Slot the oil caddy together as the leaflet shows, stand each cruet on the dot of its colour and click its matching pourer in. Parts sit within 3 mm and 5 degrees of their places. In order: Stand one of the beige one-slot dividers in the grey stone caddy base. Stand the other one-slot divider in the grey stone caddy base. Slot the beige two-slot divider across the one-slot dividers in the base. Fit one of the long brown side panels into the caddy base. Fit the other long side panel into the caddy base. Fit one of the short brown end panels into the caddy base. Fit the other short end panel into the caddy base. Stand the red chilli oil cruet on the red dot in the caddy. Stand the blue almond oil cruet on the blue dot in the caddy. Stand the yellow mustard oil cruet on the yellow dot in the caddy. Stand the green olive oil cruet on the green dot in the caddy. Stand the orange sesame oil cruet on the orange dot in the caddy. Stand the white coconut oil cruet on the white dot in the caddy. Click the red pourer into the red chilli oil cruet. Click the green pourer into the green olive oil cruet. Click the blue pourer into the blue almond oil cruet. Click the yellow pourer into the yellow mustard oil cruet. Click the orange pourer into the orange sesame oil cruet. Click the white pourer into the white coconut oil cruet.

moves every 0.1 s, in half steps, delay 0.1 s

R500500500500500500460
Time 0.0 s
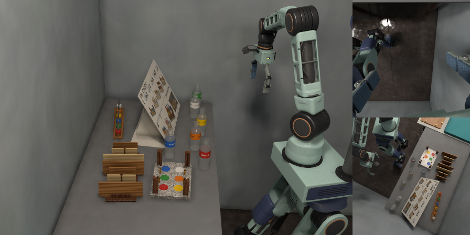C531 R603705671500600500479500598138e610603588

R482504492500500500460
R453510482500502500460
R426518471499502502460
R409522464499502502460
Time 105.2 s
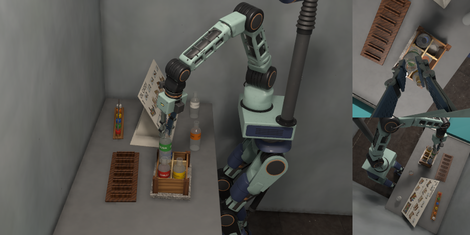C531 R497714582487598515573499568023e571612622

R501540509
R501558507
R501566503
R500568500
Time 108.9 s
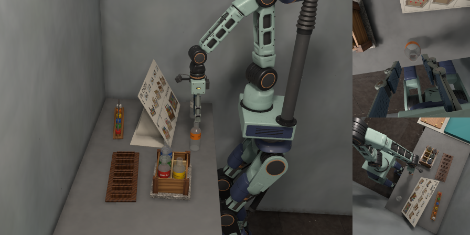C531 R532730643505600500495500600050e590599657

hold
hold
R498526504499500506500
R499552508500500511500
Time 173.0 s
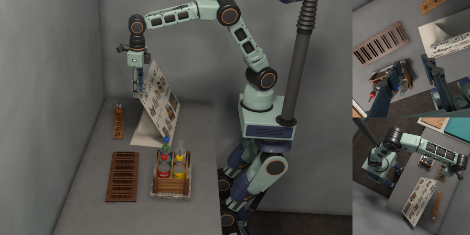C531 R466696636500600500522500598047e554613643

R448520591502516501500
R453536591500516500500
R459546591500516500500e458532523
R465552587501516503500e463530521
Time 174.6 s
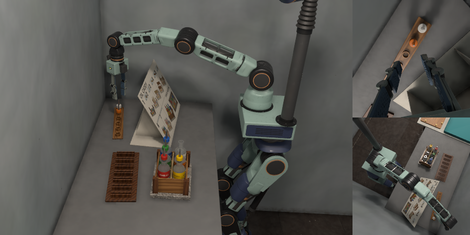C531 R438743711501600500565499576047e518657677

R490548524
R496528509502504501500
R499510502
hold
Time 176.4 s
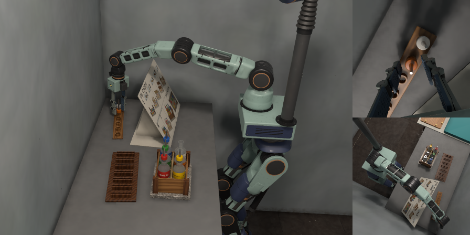C531 R436766716497600503568500573047e515670680

R500500500500500500460
hold
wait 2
R500500500500500500460
R500500500500500500469
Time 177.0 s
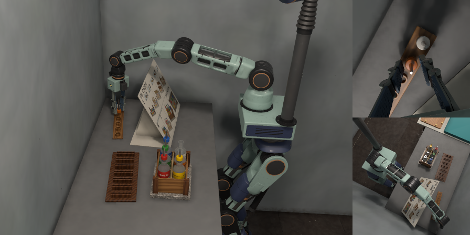C531 R436766716497600503568500573032e515670680

hold
hold
hold
hold
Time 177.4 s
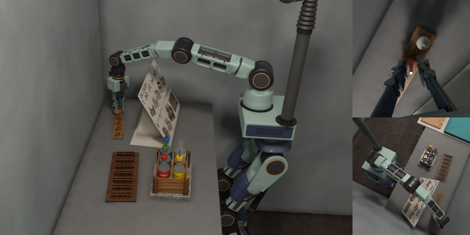C531 R436766716497600503568500573024e515670680

R500478500
R500456496
R504436471500492500500
R505430443500484500500
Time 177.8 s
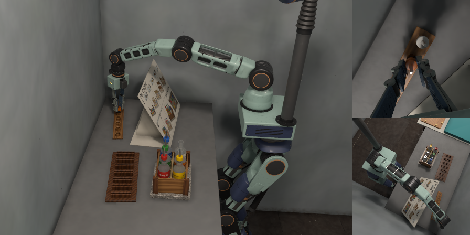C531 R436761715497600503568500573024e516667679

R507430423500482500500
R509436413501484498500e517438440
R509442406501484498500e519446439
R511446403501482498500e523450445
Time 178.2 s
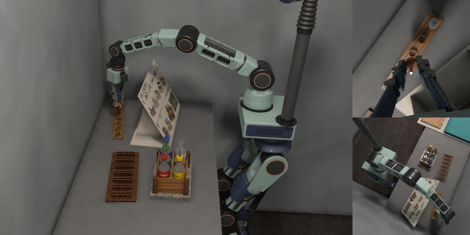C531 R437747700496600503559500581024e519651669

R517450403499482497500e526452450
R520452402498484499500
R522454403498484499500
R524456404499482497500
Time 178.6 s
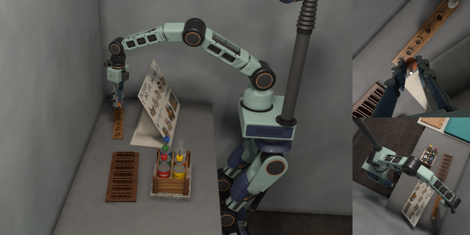C531 R440735678495600503548500588024e525639657

R527458401501482498500
R527458401500484500500
R531458402498484499500
R534460404499482497500
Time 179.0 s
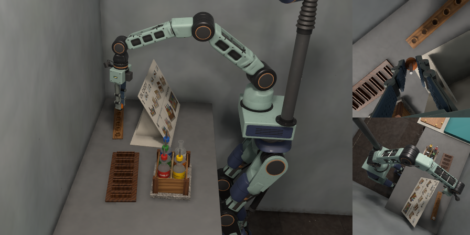C531 R446726657495600502536500593024e533630647

R541464404501482498500
R547468405500482500500
R559474412498484499500
R567480418499484497500
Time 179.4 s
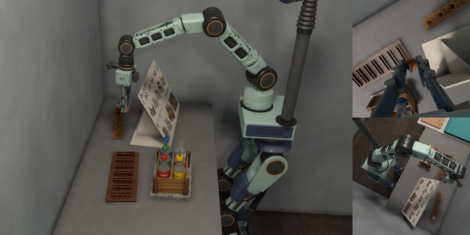C531 R455718635495600501523500597024e543623640

R575484421501484498500
R579486423501484498500
R578488424498484499500
R579490427499484497500
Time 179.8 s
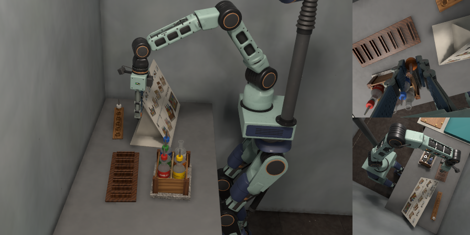C531 R471714617495600501511500599024e555614636

R580492423501482498500
R582494424501482498500
R584500429501484498500
R586506435498484499500e545484491
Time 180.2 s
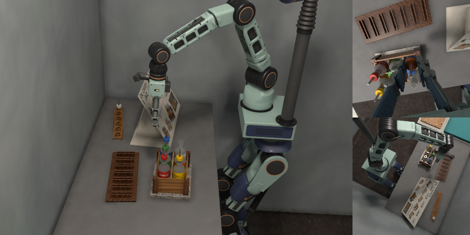C531 R488712601495600500498500600024e566609634

R585520438498482499500
R582532446500482500500
R563542459501484498500
R541542474499488497500
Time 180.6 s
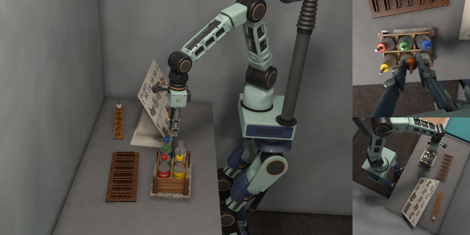C531 R507716587495600499485500599024e575606632

R521532487
R506518496
R500508500
hold
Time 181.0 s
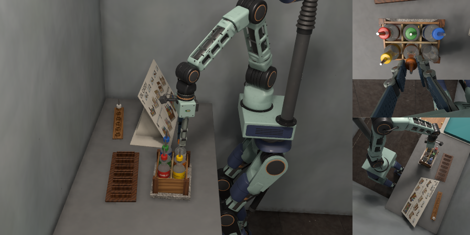C531 R512723583496600499479500598024e574607630

R500500500
hold
R500502500
R499512497
R499524497
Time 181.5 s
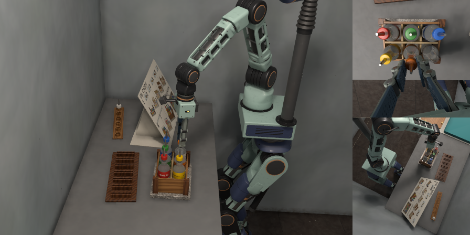C531 R512724583496600499479500598024e574607630

R498528499
R500526500
R500524500
R500522500
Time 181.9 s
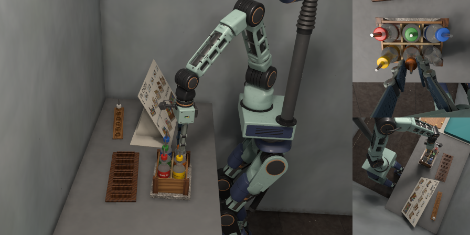C531 R512730583496600499479500598024e572609628

R500514500
hold
R500512500500500500500
hold
R500508500
R500494500
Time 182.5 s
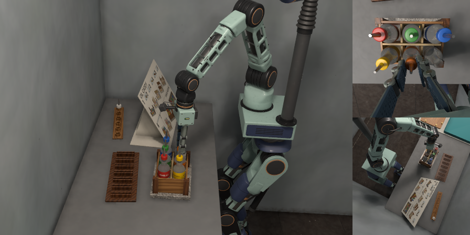C531 R512731583496600499479500598024e571609627

R500480500
R502478501
hold
hold
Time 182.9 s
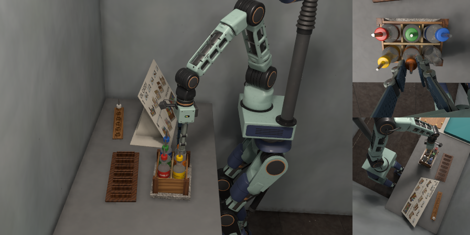C531 R512728583496600499479500598024e573608629

hold
R497508501
R497516501
R499516502
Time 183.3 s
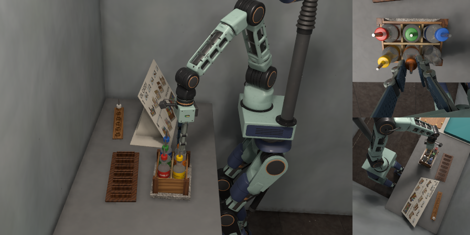C531 R512729583496600499479500598024e572609628

R500508500
hold
hold
hold
R500500500500500500522
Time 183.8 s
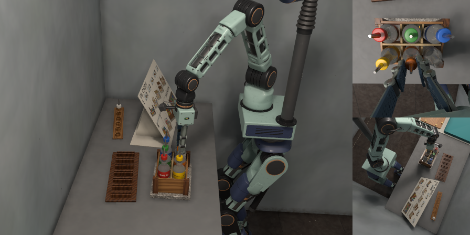C531 R512731583496600499479500598024e571609628

hold
hold
hold
hold
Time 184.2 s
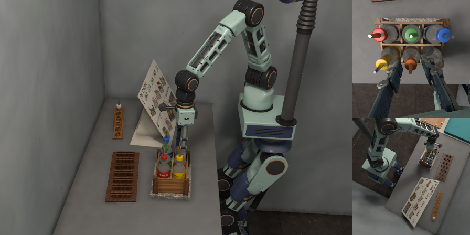C531 R512731583496600499479500598047e571609628

hold
R499492502
R499476502
R500458500
R501444498
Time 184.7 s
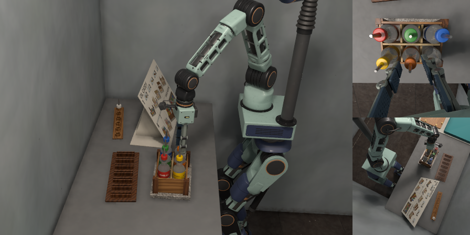C531 R512728583496600499479500598047e572609629

R492438509
R474436530500504500500
R458440552500506500500
R449452570500506500500
